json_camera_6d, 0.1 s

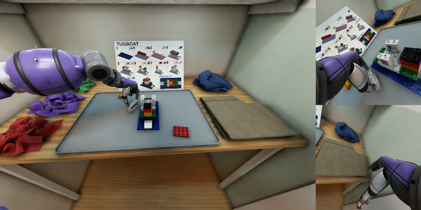R 451 55 253, 0 77 64, 48 -56 68, 96, tips 15 -12 123, 21 106 124, 4 106 125, -13 107 122. L -124 -23 514, 0 77 64, -49 55 -67, 32, tips 15 -14 124, 15 -80 125, 6 -44 74, -10 -40 66. Base. Head 21 39. Camera 369, 0 -77 -63
{"right": {"position": [0.451, 0.055, 0.253], "rotation": [-0.879, -0.305, 0.367, 0.477, -0.559, 0.678], "gripper": 0.096, "thumb": [0.015, -0.012, 0.123], "index": [0.021, 0.106, 0.124], "middle": [0.004, 0.106, 0.125], "ring": [-0.013, 0.107, 0.122]}, "left": {"position": [-0.124, -0.023, 0.514], "rotation": [0.871, 0.312, -0.379, -0.491, 0.554, -0.673], "gripper": 0.032, "thumb": [0.015, -0.014, 0.124], "index": [0.015, -0.080, 0.125], "middle": [0.006, -0.044, 0.074], "ring": [-0.010, -0.040, 0.066]}, "base": [0.000, 0.000, 0.000], "head": [0.360, 0.688]}

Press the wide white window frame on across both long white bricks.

{"right": {"position": [0.451, 0.055, 0.253], "rotation": [-0.879, -0.305, 0.367, 0.477, -0.559, 0.678], "gripper": 0.096, "thumb": [0.015, -0.012, 0.123], "index": [0.021, 0.106, 0.124], "middle": [0.004, 0.106, 0.125], "ring": [-0.013, 0.107, 0.122]}, "left": {"position": [-0.124, -0.012, 0.523], "rotation": [0.869, 0.315, -0.382, -0.495, 0.552, -0.671], "gripper": 0.048, "thumb": [0.015, -0.004, 0.124], "index": [0.015, -0.090, 0.125], "middle": [0.006, -0.044, 0.074], "ring": [-0.010, -0.040, 0.065]}, "base": [0.000, 0.000, 0.000], "head": [0.360, 0.688]}
